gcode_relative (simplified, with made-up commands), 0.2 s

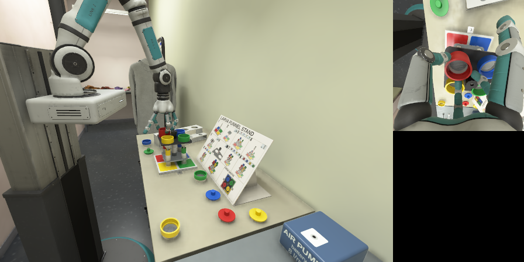R 342 207 183, 0 0 -100, 86 -51 0, 58, tips 0 -37 147, 98 -31 140, 21 30 147, -22 30 147, -104 -34 137. Base. Camera 442 -684 473, 7 94 -32, 100 -7 2

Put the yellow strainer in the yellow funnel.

G91 G1 X0.3 Y-2.2 Z19.1 A0.0 B0.0 C0.0 S61.8
M100 (thumb) 0.0 -1.0 0.0
M100 (index) 2.1 -1.1 -1.1
M100 (middle) 0.3 0.4 0.0
M100 (ring) -0.5 0.6 0.0
M100 (little) -0.8 0.1 -1.1
